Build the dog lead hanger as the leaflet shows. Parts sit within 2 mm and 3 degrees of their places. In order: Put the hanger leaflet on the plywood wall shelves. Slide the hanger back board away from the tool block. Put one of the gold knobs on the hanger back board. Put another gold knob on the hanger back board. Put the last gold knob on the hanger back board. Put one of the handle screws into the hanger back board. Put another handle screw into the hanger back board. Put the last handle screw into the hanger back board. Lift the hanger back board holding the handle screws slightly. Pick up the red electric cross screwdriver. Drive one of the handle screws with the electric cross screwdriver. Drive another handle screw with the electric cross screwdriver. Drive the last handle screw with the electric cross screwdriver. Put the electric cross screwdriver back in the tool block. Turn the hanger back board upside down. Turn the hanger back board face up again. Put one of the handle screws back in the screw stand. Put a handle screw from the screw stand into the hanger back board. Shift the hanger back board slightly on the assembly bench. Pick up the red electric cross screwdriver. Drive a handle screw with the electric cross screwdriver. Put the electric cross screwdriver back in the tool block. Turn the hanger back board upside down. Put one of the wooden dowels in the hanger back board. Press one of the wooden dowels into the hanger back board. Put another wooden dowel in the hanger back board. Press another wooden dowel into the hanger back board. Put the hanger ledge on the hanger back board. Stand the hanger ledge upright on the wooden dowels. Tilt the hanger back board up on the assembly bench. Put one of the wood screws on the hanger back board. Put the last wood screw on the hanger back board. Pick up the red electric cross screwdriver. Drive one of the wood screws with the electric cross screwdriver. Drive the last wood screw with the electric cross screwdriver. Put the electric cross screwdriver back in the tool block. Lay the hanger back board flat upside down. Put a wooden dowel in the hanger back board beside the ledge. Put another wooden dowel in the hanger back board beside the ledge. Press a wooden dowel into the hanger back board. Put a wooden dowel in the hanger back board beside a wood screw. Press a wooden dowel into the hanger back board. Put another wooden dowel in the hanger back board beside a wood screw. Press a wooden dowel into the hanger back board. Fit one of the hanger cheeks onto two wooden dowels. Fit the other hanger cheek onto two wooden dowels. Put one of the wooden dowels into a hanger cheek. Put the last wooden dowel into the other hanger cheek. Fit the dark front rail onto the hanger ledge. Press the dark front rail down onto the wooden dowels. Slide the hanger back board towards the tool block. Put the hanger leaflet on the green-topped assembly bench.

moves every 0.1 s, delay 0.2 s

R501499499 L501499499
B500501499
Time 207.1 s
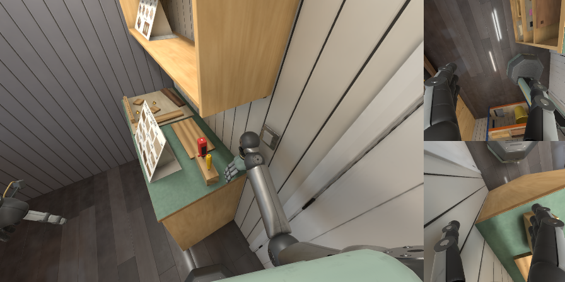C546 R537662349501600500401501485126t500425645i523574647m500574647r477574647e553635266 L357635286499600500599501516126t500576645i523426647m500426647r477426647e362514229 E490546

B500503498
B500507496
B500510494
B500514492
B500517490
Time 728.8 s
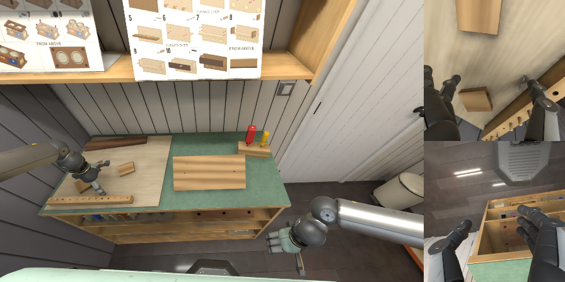C547 R571684275500600500400500505083t500449645i523549646m500550647r477550647e635581254 L354680346491598515548518414124t500572645i523398629m500430647r477398629e364565274 E502547

L502504503
L503501506
L504500507
L503498507
L504499507
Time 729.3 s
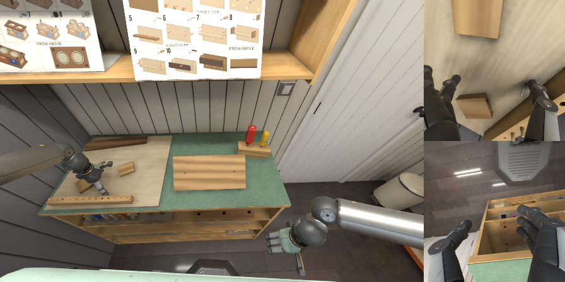C547 R571684275500600500400500505083t500449645i523549646m500550647r477550647e635581254 L355684348491598516548518414124t500572645i523398629m500430647r477398629e366568277 E502547

L504499508
L503499508
L503498508
L503498508
L502499508
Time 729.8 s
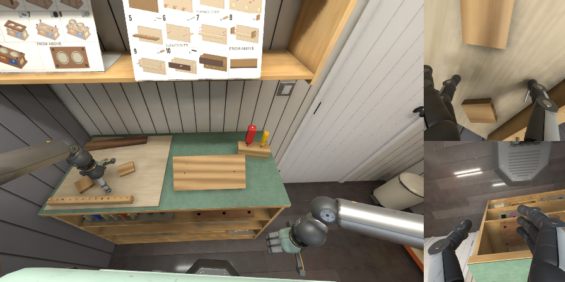C547 R571684275500600500400500505083t500449645i523549646m500550647r477550647e635581254 L357684353491598516548518414124t500572645i523398629m500430647r477398629e368569281 E502547

L502499508
hold
hold
hold
hold
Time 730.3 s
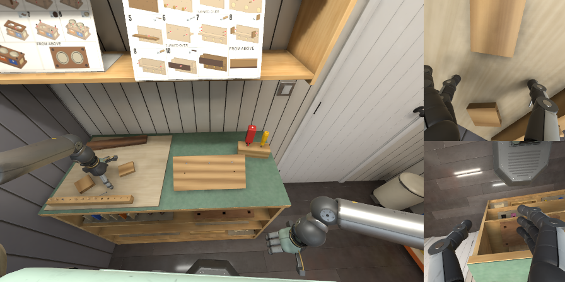C547 R571684275500600500400500505083t500449645i523549646m500550647r477550647e635581253 L357684357491598516548518414124t500572645i523398629m500430647r477398629e371570284 E502547

hold
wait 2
L500493498
L498489496
L495490492
L492494487
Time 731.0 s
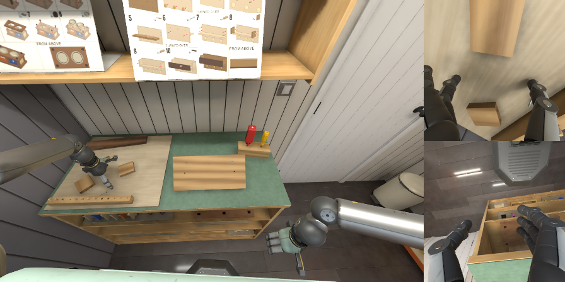C547 R571684275500600500400500505083t500449645i523549646m500550647r477550647e635581253 L357683356491598516548518414124t500572645i523398629m500430647r477398629e370569284 E502547

L489497482
L488498479
L488499481
L490499484e494496492
L496499491e498495499
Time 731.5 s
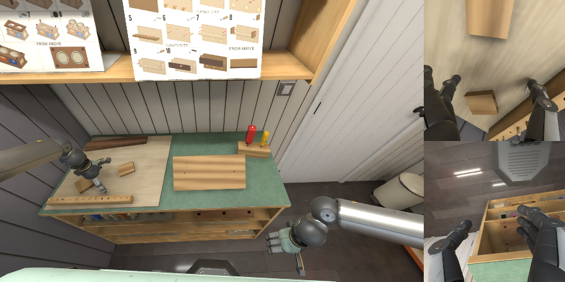C547 R571684275500600500400500505083t500449645i523549646m500550647r477550647e635581254 L353680350491598516548518414124t500572645i523398629m500430647r477398629e365567277 E502547

Le500498501
hold
hold
hold
hold
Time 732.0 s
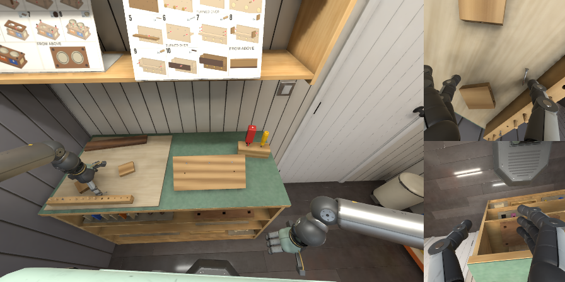C547 R571684276500600500400500505083t500449645i523549646m500550647r477550647e635581254 L350680346491598516548518414124t500572645i523398629m500430647r477398629e364565274 E502547

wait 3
L501503498
L501508498
L500509499499500500500
L499506500
L498502502
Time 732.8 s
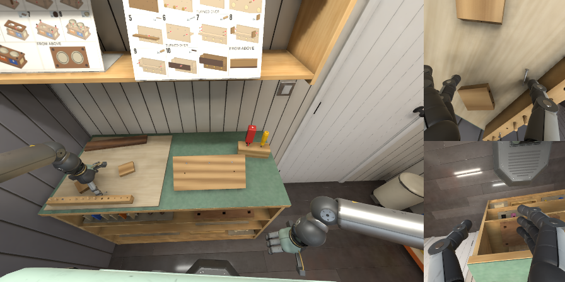C547 R571684275500600500400500505083t500449645i523549646m500550647r477550647e635581254 L350682346491598516548518414124t500572645i523398629m500430647r477398629e364566275 E502547

L497500504
L497499504
L497499504
L498499505
L498499505
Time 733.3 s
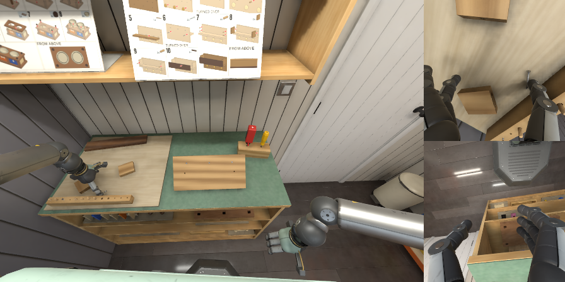C547 R571684275500600500400500505083t500449645i523549646m500550647r477550647e635581254 L349684347492599515548517414125t500572645i523398629m500430647r477398629e366568278 E502547

L498499505
L499499505
L500500504
hold
L500499499t500498500
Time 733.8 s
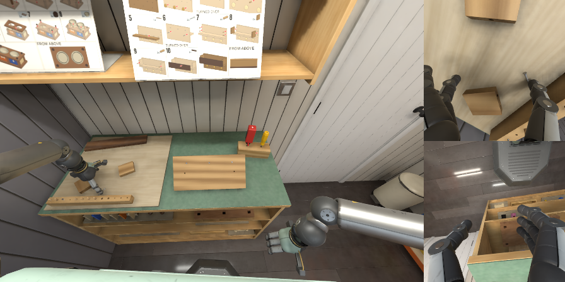C547 R571684275500600500400500505083t500449645i523549646m500550647r477550647e635581254 L347684350492599514548517414125t500573645i523398629m500430647r477398629e368569281 E502547

hold
hold
hold
hold
L501496498t500498501m500501500
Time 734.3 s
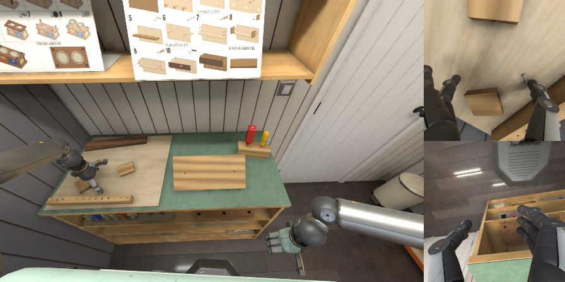C547 R571684275500600500400500505083t500449645i523549646m500550647r477550647e635581254 L347684351491599515548517414124t500572645i523398629m500430647r477398629e368569281 E502547

L501493498t500495500m500504500
L501490498t500492500m500508500
L501488498t500490500m500510500
L501487498t500490500m500511500
L502488498t500492500m500511500
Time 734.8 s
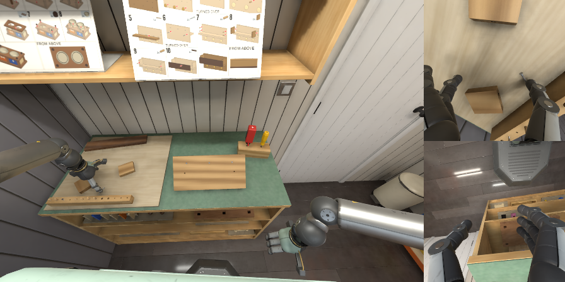C547 R571684275500600500400500505083t500449645i523549646m500550647r477550647e635581254 L347682350491599515548517414115t500567645i523398629m500434647r477398629e367568280 E502547

L502491498t500494500m500511500
L501494498500499500500t500495500m500511500
L501496498t500494500m500511496
L502498498500498500500t500493499m500512491
L502500497501497500500t500491499m500511487
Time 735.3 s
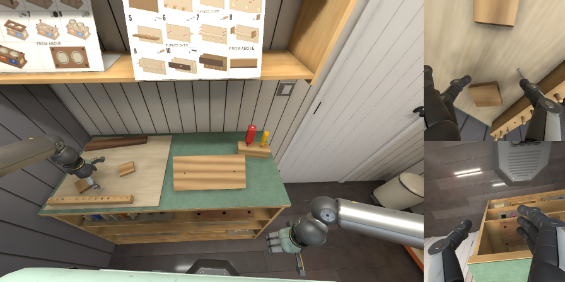C547 R571684275500600500400500505083t500449645i523549646m500550647r477550647e635581254 L348677350491599515548517414090t500557645i523398629m500449647r477398629e366565278 E502547

L502500496501497501500t500491497m500510487
L503500496500497501500t500491495m500510492
L503500497500496501500t500491492m500510497
L503500497501495500500t500491489m500510499
L503500496501495500500t500490488m500511499
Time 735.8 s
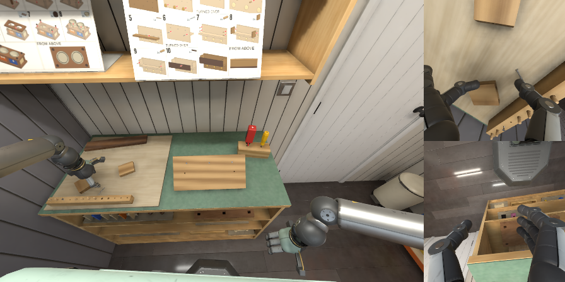C547 R571684275500600500400500505083t500449645i523549646m500550647r477550647e635581254 L348677349490598515552518417061t500547644i523398629m500468633r477398629e365565276 E502547

L503500496501495501500t500490492m500510500
L504501496501494501500t500492496m500505500
L504501495501494501500t500493499m500504500
L504501495501494501500t500494500
L504500495501494501500t500493500
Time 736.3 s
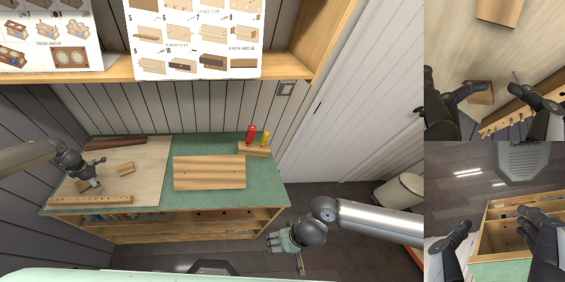C547 R571684275500600500400500505083t500449645i523549646m500550647r477550647e635581254 L350678348487598515561520423029t500530629i523398629m500483631r477398629e364565275 E502547

L504500496501494501500
L504500496500494501500t500495500
L504501495500493501500t500495500
L505501495501494500500
L504501495501494501500t500495500
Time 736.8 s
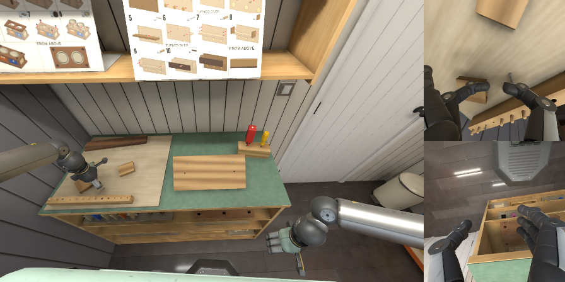C547 R571684275500600500400500505083t500449645i523549646m500550647r477550647e635581254 L351679345484598515569522431019t500522629i523398629m500485630r477398629e363566274 E502547

L503501495501494501500t500499499i500501501m500504499r500501501
L504501495501494501500t500499500i500500501m500501500r500499500
L503501495501494501500
L503501496501494501500t500498500
L503502496500494501500
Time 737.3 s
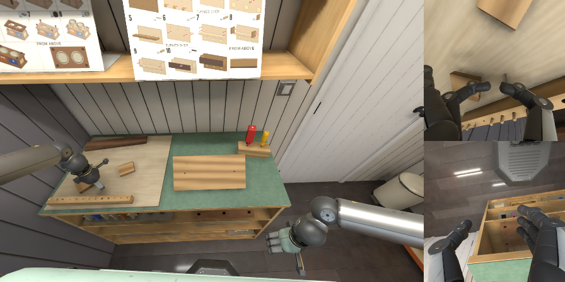C547 R571684275500600500400500505083t500449645i523549646m500550647r477550647e635581254 L353680344481597514575524438014t500518629i523398629m500487630r477398629e363566273 E502547

L504502496500495500500
L504502497501496500500m500499500e502499505
L503503497501496501500e502499504
L502503497501496501500
L502504496500496500500
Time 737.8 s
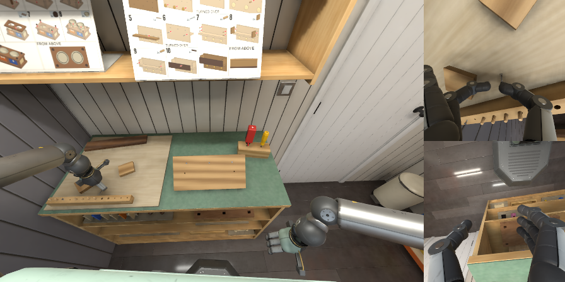C547 R571684275500600500400500505083t500449645i523549646m500550647r477550647e635581254 L355682342479597513581525448012t500516629i523398629m500486630r477399630e363567273 E502547

L502503497500497500500
L502504498
L502504498500499500500
L501503498
L501501499
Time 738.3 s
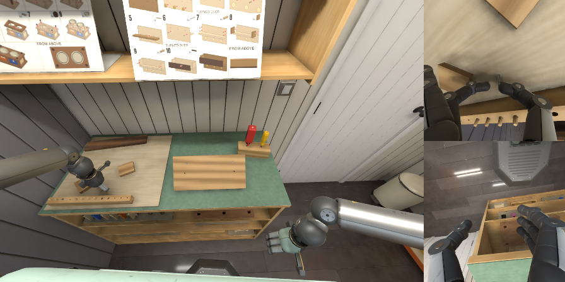C547 R571684275500600500400500505083t500449645i523549646m500550647r477550647e635581254 L355684341477597513584526452013t500516629i523398629m500486630r477399630e364568274 E502547

hold
hold
L500499499
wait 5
L499505499501497501500
L498510499501496501500
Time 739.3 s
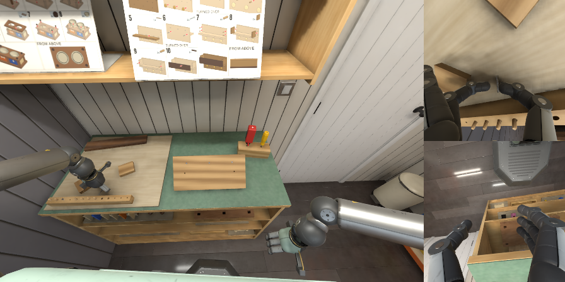C547 R571684275500600500400500505083t500449645i523549646m500550647r477550647e635581254 L356685341477597512584526453013t500516629i523398629m500486630r477399630e364568274 E502547

L499511499501497501500
L500508500
hold
L500500499
hold
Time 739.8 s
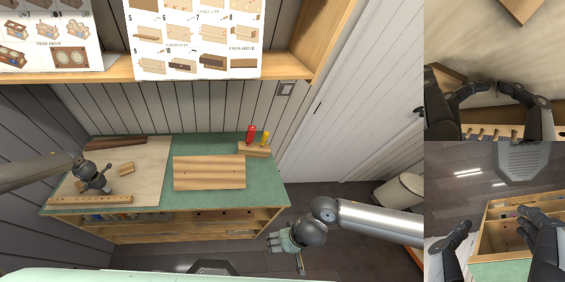C547 R571684275500600500400500505083t500449645i523549646m500550647r477550647e635581254 L355690341475596512586528457013t500516629i523398629m500486630r477399630e366571276 E502547

hold
hold
hold
hold
L500500498499499497500
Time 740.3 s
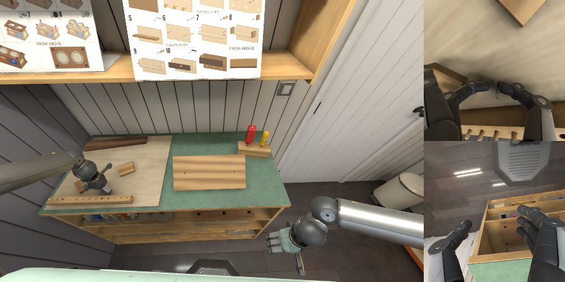C547 R571684276500600500400500505083t500449645i523549646m500550647r477550647e635581254 L355690341476596513586527457013t500516629i523398629m500486630r477399630e366571276 E502547

L500501498497498494500
L500500499497498494500
L501500500497498494500
hold
hold
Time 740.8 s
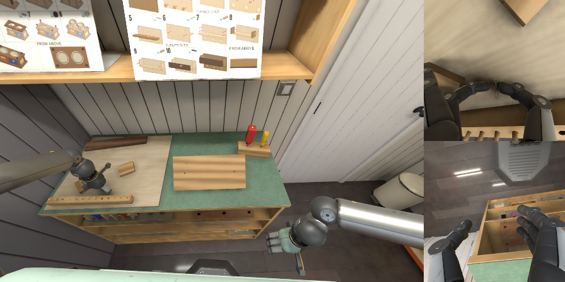C547 R571684276500600500400500505083t500449645i523549646m500550647r477550647e635581254 L355690341482598509588520458013t500516629i523398629m500486630r477399630e367572277 E502547

L501498498500500500500
hold
L500499499
hold
Lt500499500m500501500
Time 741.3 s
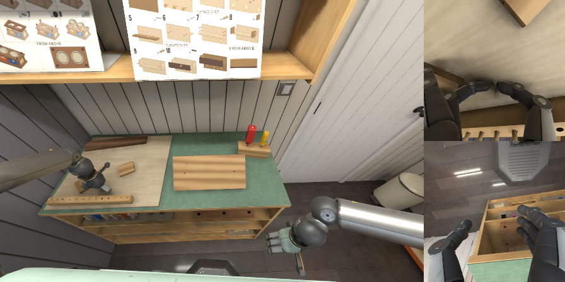C547 R571684275500600500400500505083t500449645i523549646m500550647r477550647e635581254 L355690341485599507590517459013t500516629i523398629m500486630r477399630e367572278 E502547

Lt500495500m500505500
L501500499
Lm500505500
L501500499t500496500m500505500
Lm500505500
Lt500497500m500505500
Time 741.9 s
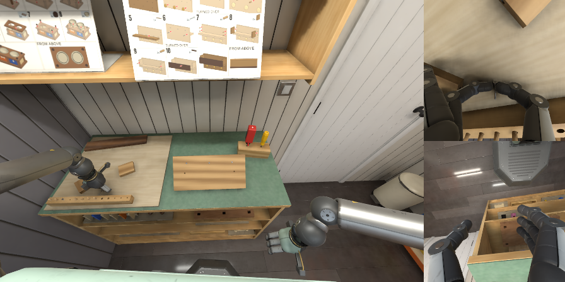C547 R571684275500600500400500505083t500449645i523549646m500550647r477550647e635581254 L355691341485599507590517459004t500512629i523398629m500490630r477399630e367572278 E502547

Lt500496500
Lt500500499m500502498r500499499
L500498499t500498498i500503502m500505497r500502501
L500497499i500506505r500505504
L500495499t500497498i500506505r500506505
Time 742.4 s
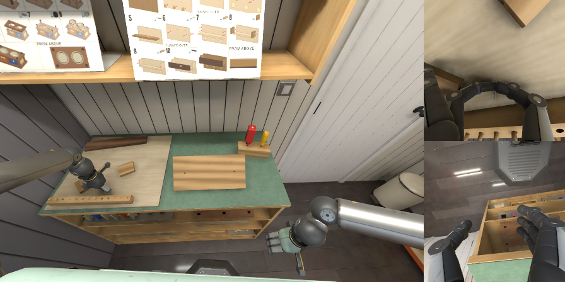C547 R571684276500600500400500505083t500449645i523549646m500550647r477550647e635581254 L355691341485599507590517459000t500510629i523398630m500494631r477399631e367572278 E502547

L500494499i500506505r500505504
L500493499i500506505r500504503
L501492499i500507505r500503502
hold
Li500502501
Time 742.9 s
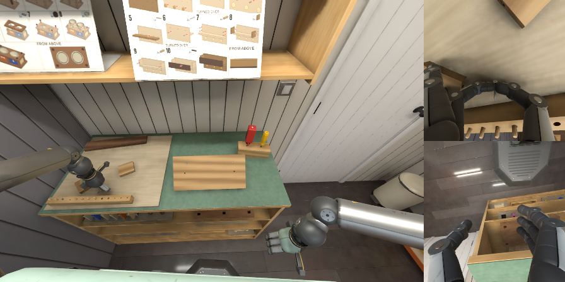C547 R571684275500600500400500505083t500449645i523549646m500550647r477550647e635581254 L355688340485599507590517459000t500510629i523406637m500494630r477408638e367571277 E502547

Li500502501r500498499
Li500503502
hold
L500498499
hold
hold
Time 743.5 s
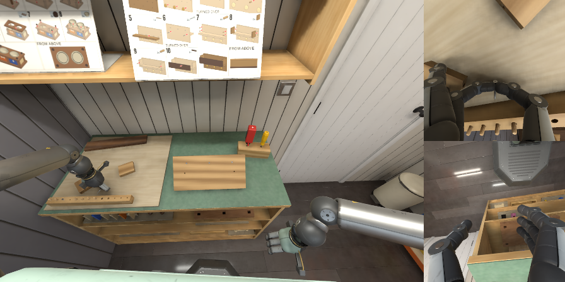C547 R571684275500600500400500505083t500449645i523549646m500550647r477550647e635581254 L355688341485599507590517459000t500510629i523412640m500494630r477410639e366570277 E502547

L501499499
hold
L501497499
L501488499
L502479499500501499500
L506476499501503498500
L512480499502507496500
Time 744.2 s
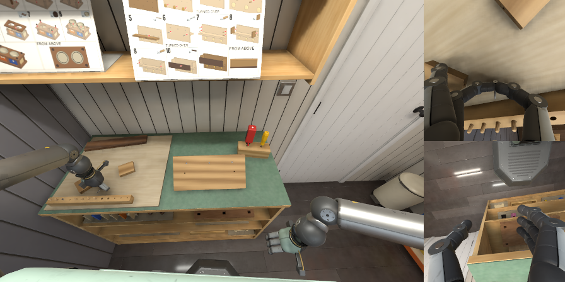C547 R571684275500600500400500505083t500449645i523549646m500550647r477550647e635581254 L355687341485599507590517459000t500510629i523413641m500494630r477409639e366570276 E502547

L518485501503511494500
L523490503503514492500
L526491505503516491500
L527491505503516490500e498495497
L527492506504516490500e499495500
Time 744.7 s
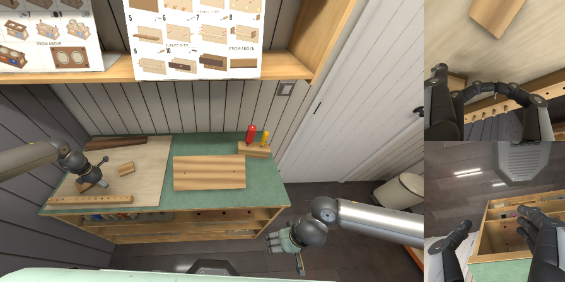C547 R571684276500600500400500505083t500449645i523549646m500550647r477550647e635581254 L361677341493599511585512448000t500510629i523413641m500494630r477409639e362565271 E502547

L527492506504516491500
L526492507504516491500
L526492507503516491500
L527492507503517490500
L527492507504516490500
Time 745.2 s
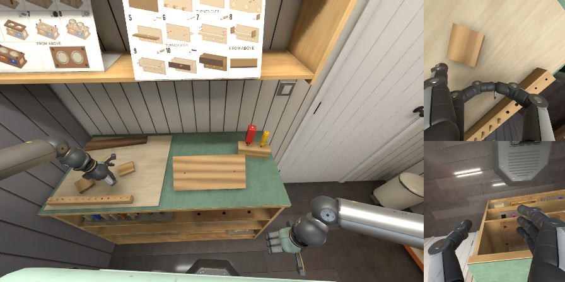C547 R571684276500600500400500505083t500449645i523549646m500550647r477550647e635581254 L377673345517597517564502423000t500510629i523413641m500494630r477409639e361563270 E502547

L526492506504515491500
L527492505504516491500
L527492503504516491500
L527492502504516491500
L527492501503516490500
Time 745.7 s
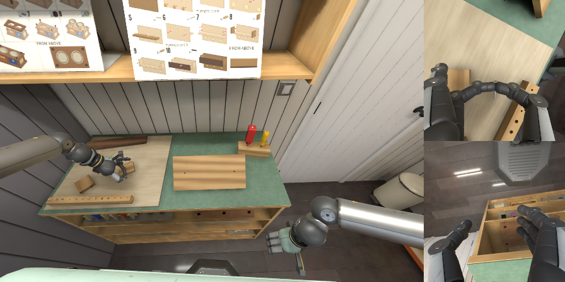C547 R571684275500600500400500505083t500449645i523549646m500550647r477550647e635581254 L391669349536592515541499409000t500510629i523413641m500494630r477409639e363564274 E502547

L526492500503516490500
L527492499504516491500
L527492497504516491500e509499516
L528492495504516490500
L527493495505516490500
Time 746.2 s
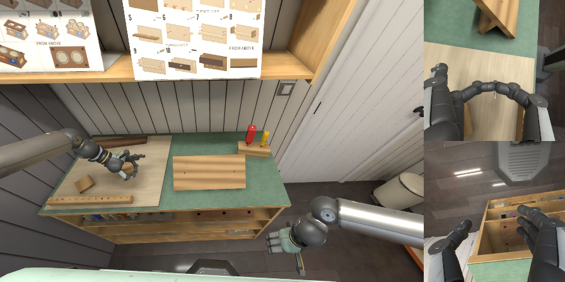C547 R571684275500600500400500505083t500449645i523549646m500550647r477550647e635581254 L407665350556583506509501400000t500510629i523413641m500494630r477409639e367565279 E502547

L528495493506515490500
L527495492507514490500
L527496491508513489500
L526498491509512489500
L526499491510511488500
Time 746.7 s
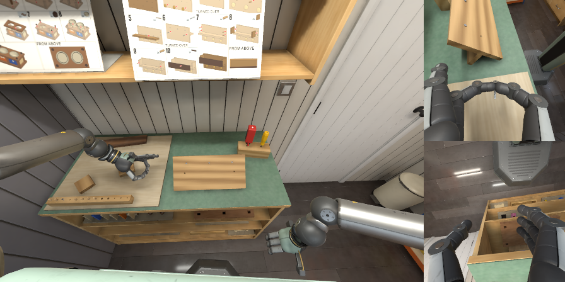C547 R571684275500600500400500505083t500449645i523549646m500550647r477550647e635581254 L420662347569572496483510402000t500510629i523413641m500494630r477409639e370567285 E502547

L526498492511510488500
L526499492511509488500
L526499493511509488500
L525499494512508488500
L527499495512508487500
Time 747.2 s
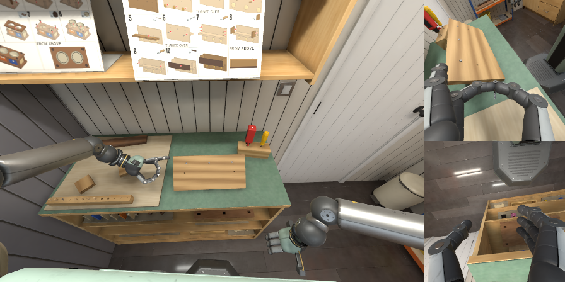C547 R571684275500600500400500505083t500449645i523549646m500550647r477550647e635581254 L436661343583556491466536413000t500510629i523413641m500494630r477409639e372571285 E502547

L530499495512507487500
L533500496512506488500
L535501497512506489500
L533503499511505490500
L526507503508503492500
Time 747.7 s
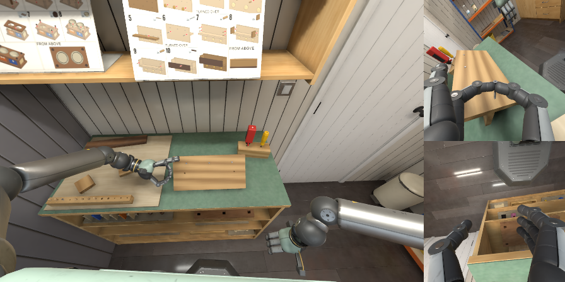C547 R571684275500600500400500505083t500449645i523549646m500550647r477550647e635581254 L450661341591539488465559427000t500510629i523413641m500494630r477409639e375579286 E502547

L516511508505502495500
L508512510
L503511509501500499500
L501506506
hold
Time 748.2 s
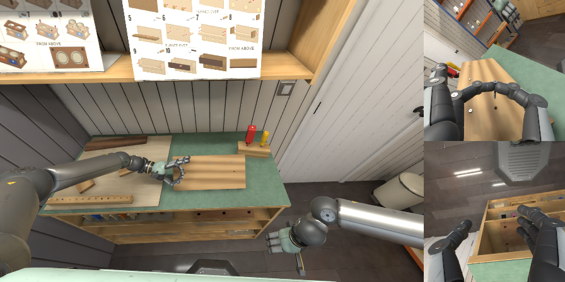C547 R571684275500600500400500505083t500449645i523549646m500550647r477550647e635581254 L464665343595528486470574439000t500510629i523413641m500494630r477409639e384587291 E502547

hold
hold
hold
hold
hold
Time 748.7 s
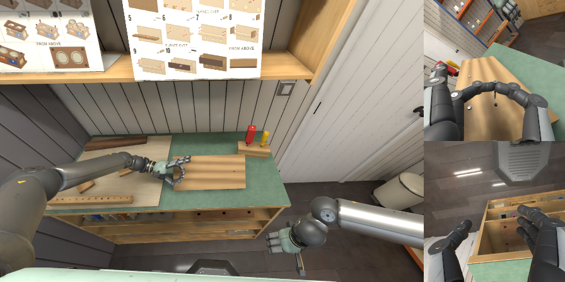C547 R571684275500600500400500505083t500449645i523549646m500550647r477550647e635581254 L464667345595527487470574440000t500510629i523413641m500494630r477409639e387589292 E502547

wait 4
L499500499
hold
hold
Lt500496497m500504499
hold
hold
L499503501
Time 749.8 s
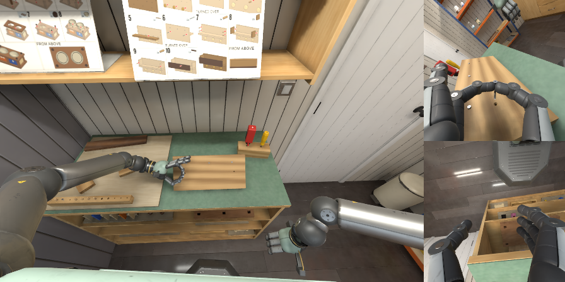C547 R571684275500600500400500505083t500449645i523549646m500550647r477550647e635581254 L464667345595527487470574440000t500510629i523413641m500494631r477409639e387589292 E502547

L498506504
L498504503
hold
hold
hold
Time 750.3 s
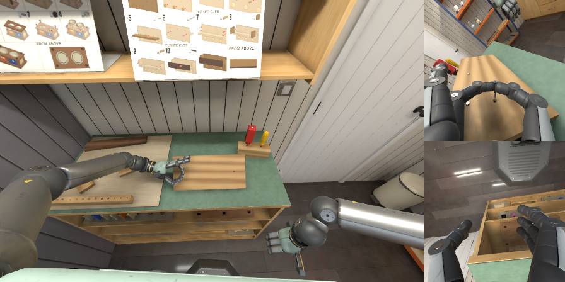C547 R571684275500600500400500505083t500449645i523549646m500550647r477550647e635581254 L463669347595527487470574440000t500510629i523413641m500494631r477409639e389590293 E502547

hold
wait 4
L500500500499499500500
L500500501
L500500501499500500500
L500500501
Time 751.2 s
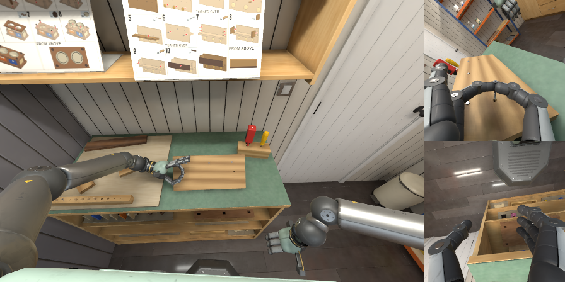C547 R571684275500600500400500505083t500449645i523549646m500550647r477550647e635581254 L463669347595527487471574439000t500510629i523413641m500494631r477409639e389590293 E502547

L500501501499500499500
hold
L500500500
L499500500
L499501500
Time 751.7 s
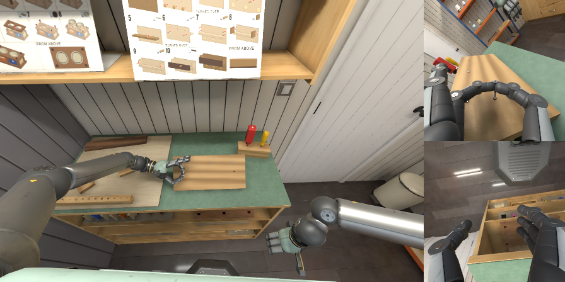C547 R571684275500600500400500505083t500449645i523549646m500550647r477550647e635581253 L463669348596526487471573438000t500510629i523413641m500494631r477409639e391591294 E502547

L500501500
L500501500
L500501500
L500501500
L500501501
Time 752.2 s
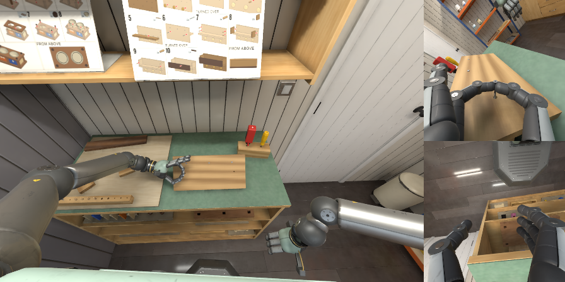C547 R571684275500600500400500505083t500449645i523549646m500550647r477550647e635581254 L463670349596526487471573438000t500510629i523413641m500494631r477409639e392592295 E502547

L500501501501500501500
hold
L499500500t500497498i500499499m500502499r500499499
L499500500501499500500i500497498r500498498
L500500500
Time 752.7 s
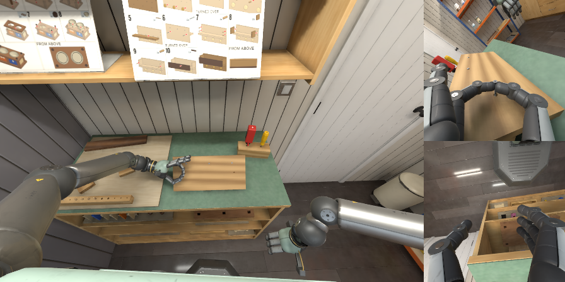C547 R571684275500600500400500505083t500449645i523549646m500550647r477550647e635581254 L463671349595527487471573438000t500510629i523413641m500494631r477409639e393592295 E502547

L500499500501500500500r500500499
Li500498499r500502501
hold
Li500498498
Li500497498r500501501
